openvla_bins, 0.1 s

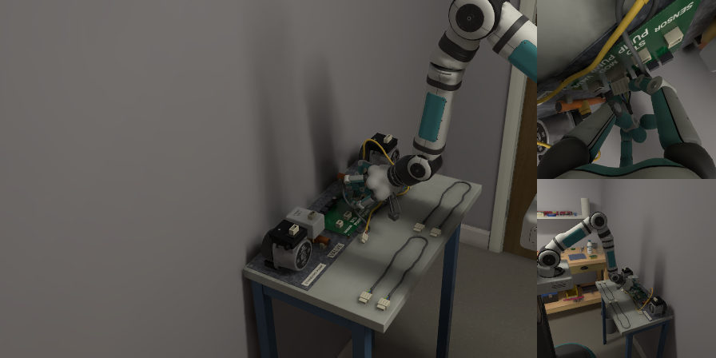R 245 42 1703, -57 32 76, -60 -79 -12, 39, tips 0 28 100, 21 -11 147, 16 22 108, -16 22 108, -14 -4 148. Base. Camera 1010, -9 -85 -52

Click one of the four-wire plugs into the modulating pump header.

128 130 127 132 129 126 63 128 128 128 128 128 128 128 128 128 128 128 128 127 128 129 128 128 128
